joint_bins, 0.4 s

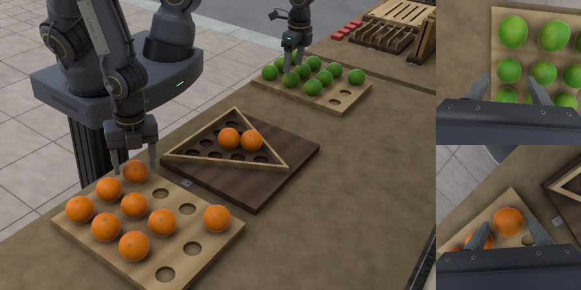R joints -6 29 -24 129 -23 20 40, 333 -276 61, 0 0 -100, 56 83 0, 70. L joints 21 24 -7 112 -25 38 -7, 378 378 97, 0 0 -100, -1 100 0, 70. Torso joints 543. Base. Camera 952 -806 701, -48 66 -58, 79 61 3

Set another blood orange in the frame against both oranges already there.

130 135 128 127 128 122 128 163 128 128 128 128 128 128 128 162 128 128 128 128
